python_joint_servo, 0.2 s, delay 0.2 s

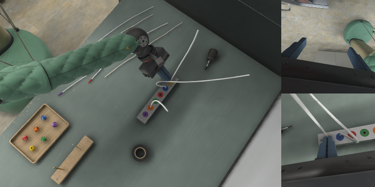R joints 101 -16 -113 68 61 -61 90, 862 422 43, 71 12 -70, 17 -99 1, 2. L joints 118 5 62 133 53 88 35, 152 641 321, 0 0 -100, 0 -100 0, 110. Torso joints 516. Camera 1042 65 1135, -19 21 -96, 71 71 2
right.servo_j([1.765, -0.273, -1.978, 1.191, 1.058, -1.067, 1.571])
right.gripper.move(0.002)
left.servo_j([2.057, 0.092, 1.078, 2.328, 0.931, 1.531, 0.613])
left.gripper.move(0.110)
torso.move(0.516)

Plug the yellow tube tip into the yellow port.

right.servo_j([1.764, -0.271, -1.966, 1.184, 1.080, -1.074, 1.545])
right.gripper.move(0.000)
left.servo_j([2.058, 0.091, 1.076, 2.326, 0.929, 1.533, 0.614])
